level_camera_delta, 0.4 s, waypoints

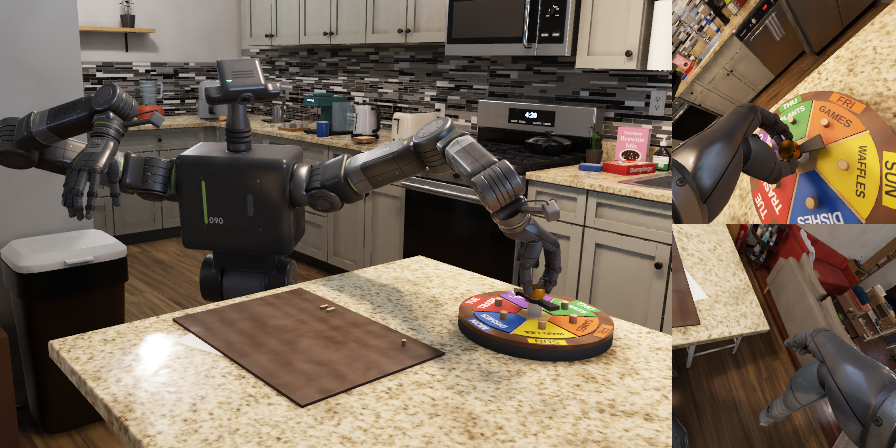R -465 292 1328, 0 100 0, -20 0 -98, 96, tips 15 -12 123, 21 106 124, 4 106 125, -13 107 122, -28 104 102. L 373 399 1182, 0 100 0, -83 0 -55, 25, tips 16 -26 124, 24 -66 126, 6 -66 125, -10 -40 64, -21 -39 58. Base. Camera 484, 0 23 97, 100 -1 0

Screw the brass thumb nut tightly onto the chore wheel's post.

R500500501500500500500 L501500502501593500485t500484496i499509497m500505498r500500496l501500496 B500500500
